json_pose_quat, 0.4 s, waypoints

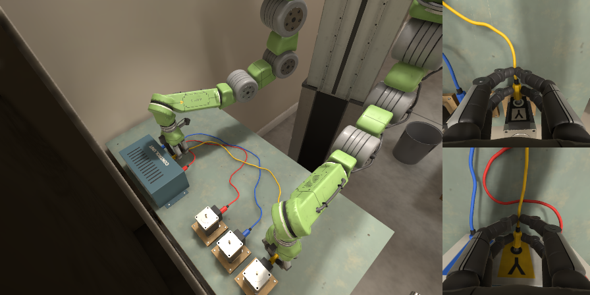R 491 -407 52, 0 0 -100, 11 99 0, 0, tips 19 -3 147, 18 13 148, -18 14 145, -18 -11 145. L 601 120 52, -1 0 -100, 30 95 -1, 0, tips 19 3 147, 18 -9 147, -18 -10 145, -18 14 145. Base. Camera 844 163 814, -48 -44 -76, -60 79 -8
{"right": {"position": [0.491, -0.407, 0.052], "rotation": [0.002, -0.057, -0.998, -0.002], "gripper": 0.000, "thumb": [0.019, -0.003, 0.147], "index": [0.018, 0.013, 0.148], "middle": [-0.018, 0.014, 0.145], "ring": [-0.018, -0.011, 0.145]}, "left": {"position": [0.601, 0.120, 0.052], "rotation": [0.003, -0.154, -0.988, 0.002], "gripper": 0.000, "thumb": [0.019, 0.003, 0.147], "index": [0.018, -0.009, 0.147], "middle": [-0.018, -0.010, 0.145], "ring": [-0.018, 0.014, 0.145]}, "base": [0.000, 0.000, 0.000]}

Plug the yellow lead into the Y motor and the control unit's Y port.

{"right": {"position": [0.503, -0.409, 0.054], "rotation": [0.002, -0.056, -0.998, -0.002], "thumb": [0.019, 0.033, 0.119], "index": [0.018, -0.038, 0.106], "middle": [-0.018, -0.033, 0.111], "ring": [-0.018, 0.033, 0.111]}, "left": {"position": [0.614, 0.118, 0.054], "rotation": [0.002, -0.154, -0.988, 0.002], "thumb": [0.018, -0.034, 0.118], "index": [0.018, 0.039, 0.106], "middle": [-0.018, 0.035, 0.110], "ring": [-0.018, -0.031, 0.112]}}
